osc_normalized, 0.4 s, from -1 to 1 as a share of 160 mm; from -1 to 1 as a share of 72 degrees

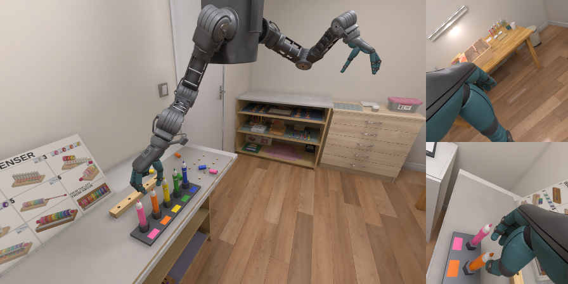R 76 -668 164, 0 0 -100, -25 -97 0, 35, tips 14 22 124, 24 72 126, 6 72 125, -10 40 64. L 542 168 477, 0 0 -100, -100 0 0, 96, tips 15 12 123, 21 -106 124, 4 -106 125, -13 -107 122. Base. Camera 548 -961 570, -53 73 -43, 81 58 -1

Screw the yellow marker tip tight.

[0.004, 0.005, 0.124, 0.002, -0.002, 0.314, 0.27, 0.000, 0.000, 0.000, 0.000, 0.000, 0.000, 0.000, 0.000, 0.000, 0.000, -0.002, 0.007, 0.000, 0.000, 0.000, 0.000, 0.000, 0.000, -1.00, 0.000, 0.000, 0.000, 0.000, 0.000, 0.000, 0.000, 0.000, 0.000, 0.000, 0.000, 0.000, 0.000, 0.000, 0.000]
